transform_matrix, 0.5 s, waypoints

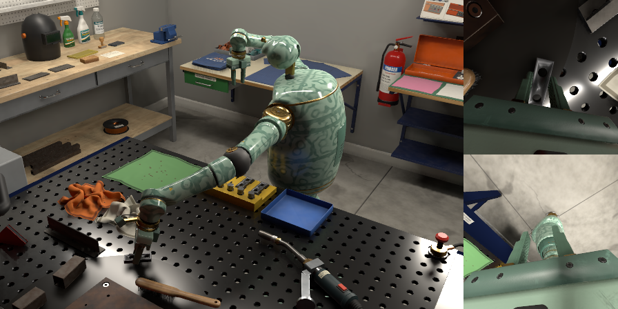R 406 -287 251, 0 -1 -100, -58 -81 0, 42. L 374 793 29, 29 14 -95, 45 -89 0, 29. Base. Camera -298 1825 1026, 29 -84 -47, -94 -33 1
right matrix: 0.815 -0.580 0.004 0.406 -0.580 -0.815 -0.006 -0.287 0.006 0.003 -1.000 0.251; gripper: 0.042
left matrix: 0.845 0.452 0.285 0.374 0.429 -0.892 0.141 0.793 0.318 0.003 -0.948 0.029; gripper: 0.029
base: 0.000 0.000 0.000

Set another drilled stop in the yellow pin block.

right matrix: 0.814 -0.580 0.004 0.406 -0.580 -0.815 -0.005 -0.287 0.006 0.002 -1.000 0.251
left matrix: 0.907 0.287 0.310 0.367 0.273 -0.958 0.087 0.752 0.322 0.006 -0.947 0.081; gripper: 0.015
